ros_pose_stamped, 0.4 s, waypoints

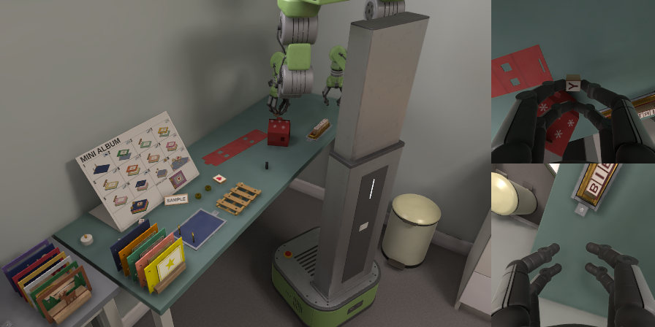R 420 -340 90, 0 0 -100, 63 78 0, 39, tips 18 -28 147, 18 28 147, -18 27 146, -18 -27 146. L 453 -10 109, -1 1 -100, -5 -100 -1, 16, tips 18 16 146, 18 -17 146, -18 -6 142, -18 6 142. Base. Camera -874 966 925, 71 -42 -56, -52 -85 -2
right_pose: {position: {x: 0.4202, y: -0.3404, z: 0.0900}, orientation: {x: -0.332, y: -0.943, z: -0.002, w: 0.000}}
right_gripper: {position: 0.0392}
right_thumb: {thumb_x: 0.0184, thumb_y: -0.0276, thumb_z: 0.1466}
right_index: {index_x: 0.0184, index_y: 0.0276, index_z: 0.1468}
right_middle: {middle_x: -0.0184, middle_y: 0.0272, middle_z: 0.1463}
right_ring: {ring_x: -0.0184, ring_y: -0.0271, ring_z: 0.1463}
left_pose: {position: {x: 0.4528, y: -0.0100, z: 0.1094}, orientation: {x: -1.000, y: 0.026, z: 0.003, w: 0.004}}
left_gripper: {position: 0.0164}
left_thumb: {thumb_x: 0.0184, thumb_y: 0.0159, thumb_z: 0.1461}
left_index: {index_x: 0.0184, index_y: -0.0165, index_z: 0.1458}
left_middle: {middle_x: -0.0184, middle_y: -0.0057, middle_z: 0.1424}
left_ring: {ring_x: -0.0184, ring_y: 0.0060, ring_z: 0.1422}
base: {forward: 0.0000, left: 0.0000, turn_left: 0.000}

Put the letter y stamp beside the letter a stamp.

right_pose: {position: {x: 0.4202, y: -0.3403, z: 0.0902}, orientation: {x: -0.332, y: -0.943, z: -0.002, w: 0.000}}
right_gripper: {position: 0.0393}
right_thumb: {thumb_x: 0.0184, thumb_y: -0.0270, thumb_z: 0.1465}
right_index: {index_x: 0.0184, index_y: 0.0277, index_z: 0.1468}
right_middle: {middle_x: -0.0184, middle_y: 0.0273, middle_z: 0.1462}
right_ring: {ring_x: -0.0184, ring_y: -0.0272, ring_z: 0.1462}
left_pose: {position: {x: 0.3958, y: -0.0614, z: 0.0968}, orientation: {x: -0.946, y: 0.325, z: 0.002, w: 0.003}}
left_gripper: {position: 0.0018}
left_thumb: {thumb_x: 0.0184, thumb_y: 0.0024, thumb_z: 0.1408}
left_index: {index_x: 0.0184, index_y: 0.0021, index_z: 0.1383}
left_middle: {middle_x: -0.0184, middle_y: 0.0021, middle_z: 0.1390}
left_ring: {ring_x: -0.0184, ring_y: -0.0024, ring_z: 0.1383}
base: {forward: -0.0001, left: -0.0001, turn_left: 0.000}
